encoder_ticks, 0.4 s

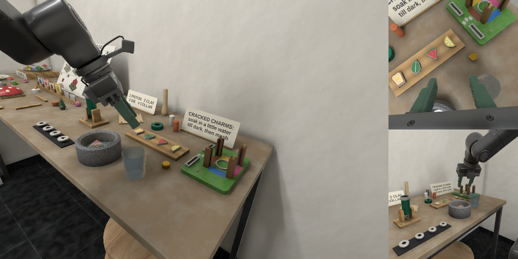R joints -25 13 117 -42 40 -91, 465 30 929, 43 -28 -86, -54 -84 0, 50. Torso joints 350. Base. Camera 192 -328 1114, 77 48 -43, 56 -82 9
1763,2199,3382,1569,2505,1009,50,350,0,0,2048

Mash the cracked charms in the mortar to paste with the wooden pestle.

1722,2341,3161,1598,2612,1021,50,350,0,0,2048
